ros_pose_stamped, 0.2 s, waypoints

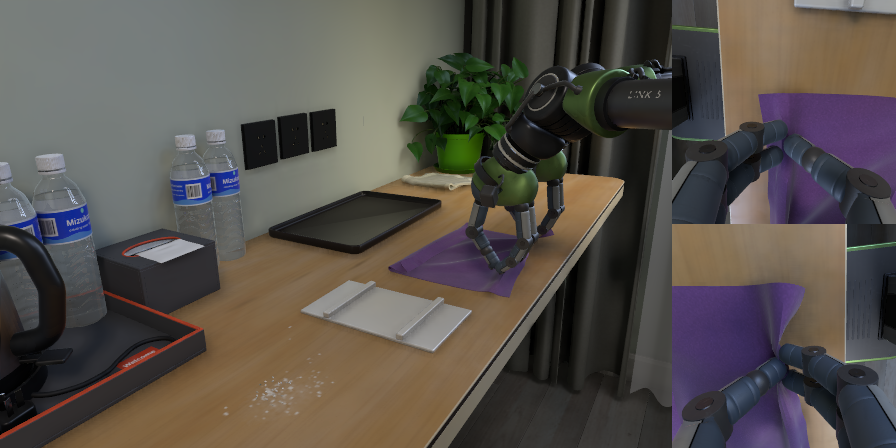R 334 -79 791, 0 0 -100, -100 1 0, 0, tips 0 -7 146, 12 5 147, -12 5 147. L 330 91 792, 0 0 -100, 100 -1 0, 0, tips 0 9 145, 12 -6 147, -12 -7 147. Base. Camera 96 793 1077, 58 -76 -30, -80 -59 -4
right_pose: {position: {x: 0.3337, y: -0.0790, z: 0.7907}, orientation: {x: 0.702, y: -0.712, z: -0.001, w: 0.000}}
right_gripper: {position: 0.0000}
right_thumb: {thumb_x: 0.0000, thumb_y: -0.0068, thumb_z: 0.1461}
right_index: {index_x: 0.0115, index_y: 0.0049, index_z: 0.1472}
right_middle: {middle_x: -0.0115, middle_y: 0.0050, middle_z: 0.1472}
left_pose: {position: {x: 0.3300, y: 0.0915, z: 0.7923}, orientation: {x: 0.712, y: 0.702, z: -0.002, w: 0.000}}
left_gripper: {position: 0.0000}
left_thumb: {thumb_x: 0.0000, thumb_y: 0.0087, thumb_z: 0.1455}
left_index: {index_x: 0.0115, index_y: -0.0060, index_z: 0.1466}
left_middle: {middle_x: -0.0115, middle_y: -0.0072, middle_z: 0.1466}
base: {forward: 0.0000, left: 0.0000, turn_left: 0.000}

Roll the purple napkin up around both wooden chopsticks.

right_pose: {position: {x: 0.3340, y: -0.0789, z: 0.7905}, orientation: {x: 0.702, y: -0.712, z: -0.001, w: 0.000}}
right_thumb: {thumb_x: 0.0000, thumb_y: 0.0019, thumb_z: 0.1425}
right_index: {index_x: 0.0115, index_y: -0.0018, index_z: 0.1445}
right_middle: {middle_x: -0.0115, middle_y: -0.0018, middle_z: 0.1445}
left_pose: {position: {x: 0.3316, y: 0.0907, z: 0.7910}, orientation: {x: 0.712, y: 0.702, z: -0.002, w: 0.000}}
left_gripper: {position: 0.0004}
left_thumb: {thumb_x: 0.0000, thumb_y: 0.0047, thumb_z: 0.1445}
left_index: {index_x: 0.0115, index_y: -0.0030, index_z: 0.1456}
left_middle: {middle_x: -0.0115, middle_y: -0.0042, middle_z: 0.1456}
